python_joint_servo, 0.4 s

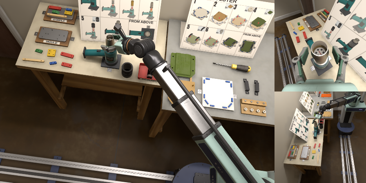R joints 47 99 133 133 21 -45 155, 711 -613 968, 73 -40 -55, -48 -87 0, 70. Torso joints 493. Base. Camera 566 11 1860, -2 -40 -92, -99 -12 7
arm.servo_j([0.813, 1.723, 0.133, 0.133, 0.367, -0.786, 2.707])
arm.gripper.move(0.070)
torso.move(0.493)
base.move(0.000, 0.000, 0.000)

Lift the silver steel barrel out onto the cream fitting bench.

arm.servo_j([0.812, 1.721, 0.133, 0.133, 0.368, -0.784, 2.705])
arm.gripper.move(0.030)
